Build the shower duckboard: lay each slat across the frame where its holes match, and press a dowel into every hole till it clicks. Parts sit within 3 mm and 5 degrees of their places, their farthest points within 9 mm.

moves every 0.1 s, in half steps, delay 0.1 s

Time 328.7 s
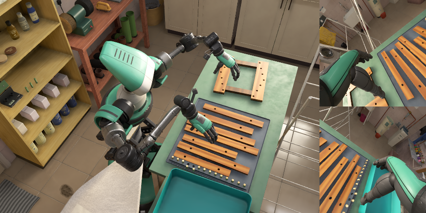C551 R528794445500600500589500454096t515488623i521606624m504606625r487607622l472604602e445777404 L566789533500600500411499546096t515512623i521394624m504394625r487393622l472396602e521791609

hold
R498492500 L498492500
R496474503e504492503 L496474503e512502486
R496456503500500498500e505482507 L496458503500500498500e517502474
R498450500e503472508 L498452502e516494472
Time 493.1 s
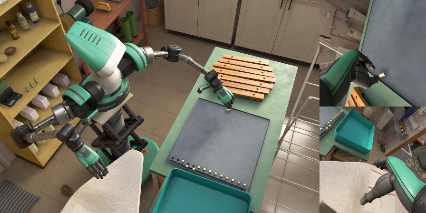C551 R405799408501600500580500440096t515488623i521606624m504606625r488607622l472604602e312789444 L574852531540590516459502591009t515470624i515436626m507456575r490460566l479461559e496813613

L499514502512514469500
L499514502512514469500
L496514501512514469500
L496514501510514472500
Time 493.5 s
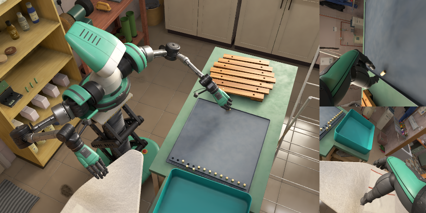C551 R405799408501600500580500440096t515488623i521606624m504606625r488607622l472604602e312789444 L575855531561577518470502595009t515470624i515436626m507456575r490460566l479461559e493813617

L499512502509512476500
L501508502507508481500
L500506500505506488500
hold
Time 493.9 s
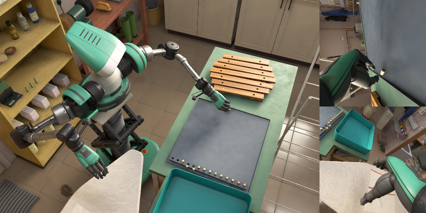C551 R405799408501600500580499440096t515488623i521606624m504606625r488607622l472604602e312789444 L575856532574565517477500597009t515470624i515436626m507456575r490460566l479461559e492813618

L500500500501500498500
hold
hold
L502512501
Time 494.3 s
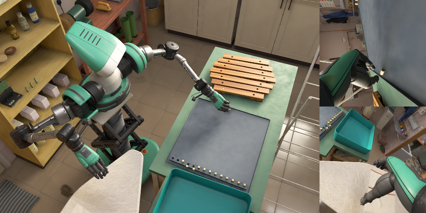C551 R405799408501600500580499440096t515488623i521606624m504606625r488607622l472604602e312789444 L575857532575564517478500598009t515470624i515436626m507456575r490460566l479461559e492813618

L502526501498502501500
L502528501
L502522501
L501516502
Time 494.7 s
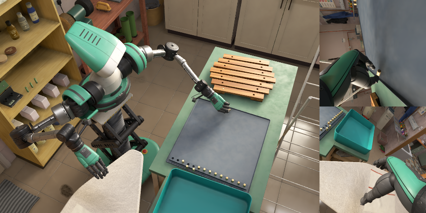C551 R405799408501600500580499440096t515488623i521606624m504606625r488607622l472604602e312789444 L576861532575564516479500598009t515470624i515436626m507456575r490460566l479461559e491815618

L498514501
hold
hold
hold
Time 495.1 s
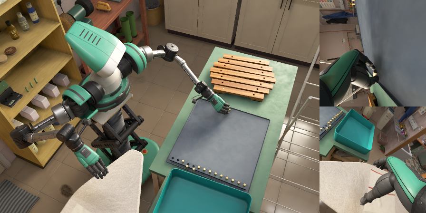C551 R405799408501600500580499440096t515488623i521606624m504606625r488607622l472604602e312789444 L576863532575564516479500598009t514471624i515436626m507456575r490460566l479461559e491816618

L500502500t501497500i500503500
L500500500t501494500i501506500
hold
Lt501495500i501505500
Lt501498499i501505498m500500499r500500499
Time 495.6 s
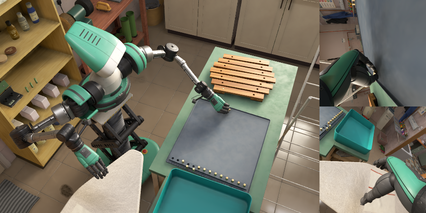C551 R405799408501600500580499440096t515488623i521606624m504606625r488607622l472604602e312789444 L576863532575564516479500598002t515465624i516440626m507456575r490460566l479461559e491816618

Lt501498499m500500497r500500498l500500498
Lt500497499i500505499r500500497
Lm500500497
L500498500l500500499
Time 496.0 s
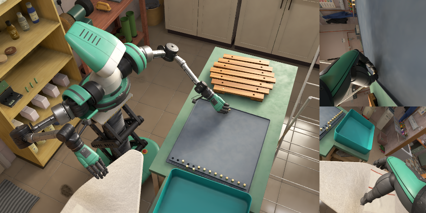C551 R405799408501600500580499440096t515488623i521606624m504606625r488607622l472604602e312789444 L576863532575564516479500598001t515465624i516442626m507456572r490460564l479461558e491816618

L502488499
L502478499499500504500
L499478498496498514500
L498488499492498523500
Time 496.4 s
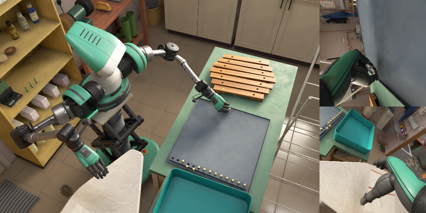C551 R405799408501600500580499440096t515488623i521606624m504606625r488607622l472604602e312789444 L576860532572568516478501598001t515465624i516443626m507456571r490460563l478461557e492814618

L499492498490496530500
L499494498490496535500
L499494496488496537500
L499494496486496538500
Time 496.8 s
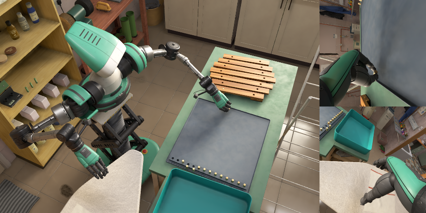C551 R405799408501600500580499440096t515488623i521606624m504606625r488607622l472604602e312789444 L575860531553584512475502597001t515465624i516443626m507456571r490460563l478461557e494812616

L499492496487496540500
L499492496489496539500
L499494496488496537500
L499496496488496537500
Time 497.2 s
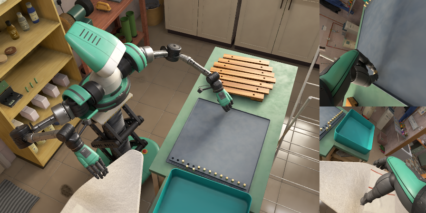C551 R405799408501600500580499440096t515488623i521606624m504606625r488607622l472604602e312789444 L573859530528596505471503596001t515465624i516443626m507456571r490460563l478461557e497813611

L499496496488496537500
L499496496488496537500
L499496498488496537500
L499496498488496537500
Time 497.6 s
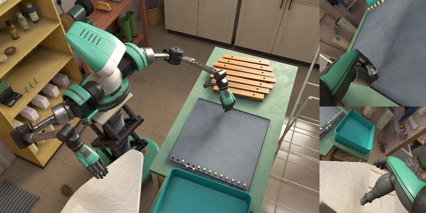C551 R405799408501600500580499440096t515488623i521606624m504606625r488607622l472604602e312789444 L572858529501600497468503595001t515465624i516443626m507456571r490460563l478461557e500815604

L499498498488496537500
L499498496488496537500
L499500498489496539500
L501500498488496537500
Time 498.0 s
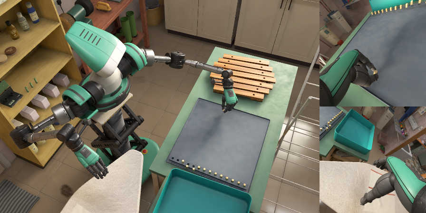C551 R405799408501600500580499440096t515488623i521606624m504606625r488607622l472604602e312789444 L571858528474596488464502593001t515465624i516443626m507456571r490460563l478461557e503815594

L499500498488496537500
L499500498490496536500
L499500498491498532500
L499502496493498525500
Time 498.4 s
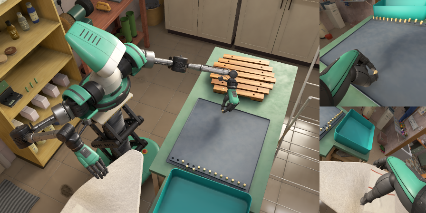C551 R405799408501600500580499440096t515488623i521606624m504606625r488607622l472604602e312789444 L570857527451585479461500592001t515465624i516443626m507456571r490460563l478461557e507810580

L497500497496498516500e512452431
L496500501499498509500
L497500503
hold
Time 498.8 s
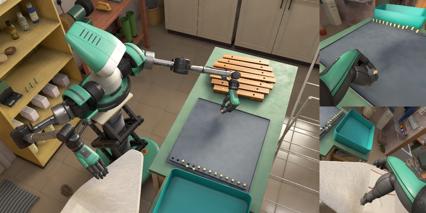C551 R405799407501600500580500440096t515488623i521606624m504606625r488607622l472604602e312789444 L569857527444580477460499592001t515465624i516443626m507456571r490460563l478461557e508804571

hold
hold
Lt501497500i500503499r500499499
hold
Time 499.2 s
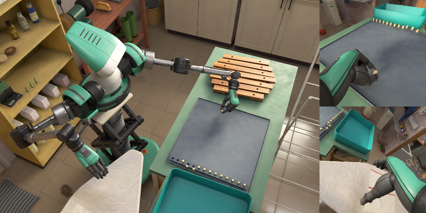C551 R405799408501600500580500440096t515488623i521606624m504606625r488607622l472604602e312789444 L569857527444580477460499592001t515465624i516443626m507456571r490460563l478461557e508804571

hold
hold
L501500502i500502499
Lt501498499r500500501
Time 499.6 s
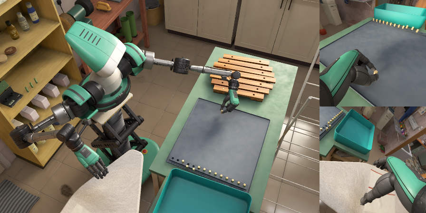C551 R405799408501600500580499440096t515488623i521606624m504606625r488607622l472604602e312789444 L569857527444580477460499592001t515465625i516442626m507456571r490459562l478461557e508804571

Lm500501501
hold
L498500501t500496499
L495506504m500500499e496526528
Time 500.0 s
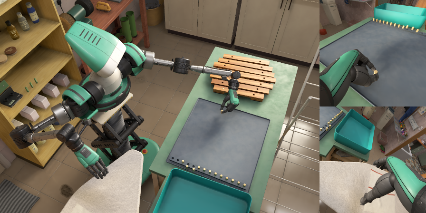C551 R405799408501600500580499440096t515488623i521606624m504606625r488607622l472604602e312789444 L569857527444580477460499592001t516466624i516442626m507457572r490459563l478461557e508804571

L489508505r500500499e491544553
L489508505e491534540
L494504502e498512513
L500502500e499502498
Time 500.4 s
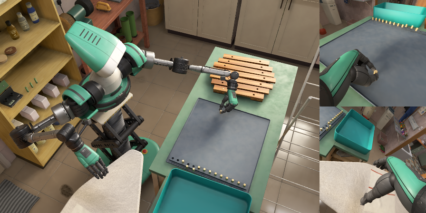C551 R405799408501600500580499440096t515488623i521606624m504606625r488607622l472604602e312789444 L567859528444580477460499592001t515465624i516442626m507457571r490459562l478461557e507810578

Le501500498
hold
hold
Lt500498499
